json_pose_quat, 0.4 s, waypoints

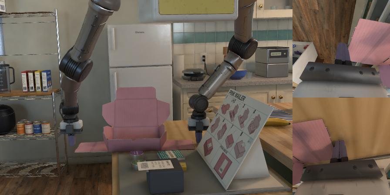R 301 -177 24, 0 0 -100, -29 -96 0, 0. L 473 384 25, 0 0 -100, -30 -95 0, 0. Base. Camera -1168 486 506, 95 -27 -17, -28 -96 -3
{"right": {"position": [0.301, -0.177, 0.024], "rotation": [0.000, -0.989, 0.149, 0.001], "gripper": 0.000}, "left": {"position": [0.473, 0.384, 0.025], "rotation": [0.000, -0.989, 0.151, -0.002], "gripper": 0.000}, "base": [0.000, 0.000, 0.000]}

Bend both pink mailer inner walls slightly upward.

{"right": {"position": [0.301, -0.162, 0.014], "rotation": [0.000, -0.988, 0.153, 0.001]}, "left": {"position": [0.471, 0.375, 0.007], "rotation": [0.001, -0.989, 0.150, -0.001]}}
